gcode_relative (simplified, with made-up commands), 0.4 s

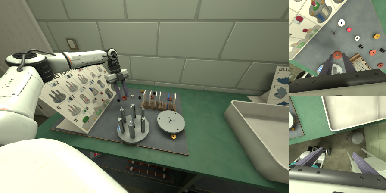R 384 -348 289, 0 0 -100, 0 -100 0, 128. L 492 428 96, -5 -25 -97, 98 -21 0, 37. Head 32 38. Camera 143 46 489, 67 42 -62, 53 -85 0

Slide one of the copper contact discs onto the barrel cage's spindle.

T2 G91 G1 X-39.3 Y-56.9 Z53.7 A0.0 B0.1 C-4.6 S29.6
